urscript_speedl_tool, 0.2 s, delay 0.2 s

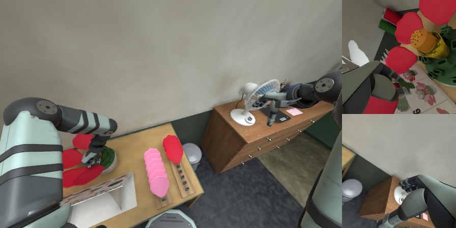R 346 304 306, 0 100 0, 3 0 100, 81, tips 13 -10 103, 18 89 104, 3 90 105, -11 90 102. L -394 610 237, 9 97 -22, 92 0 38, 4, tips 13 -28 104, 13 -51 105, 6 -38 52, -9 -36 47. Base. Camera 825, 0 71 71, 100 0 0

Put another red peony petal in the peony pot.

speedl(in_tool([-0.002, 0.002, 0.001, 0.00, 0.00, 0.00]), a=5) # right
rq_move(0) # right
set_thumb([0.000, 0.000, 0.000]) # right
set_index([0.000, 0.000, 0.000]) # right
set_middle([0.000, 0.000, 0.000]) # right
set_ring([0.000, 0.000, 0.000]) # right
speedl(in_tool([0.048, -0.009, 0.075, -0.01, -0.02, -0.02]), a=5) # left
rq_move(255) # left
set_thumb([0.000, 0.000, 0.000]) # left
set_index([0.000, 0.000, 0.000]) # left
set_middle([0.000, 0.000, 0.000]) # left
set_ring([0.000, 0.000, 0.000]) # left
set_base([0.000, 0.000, 0.00])
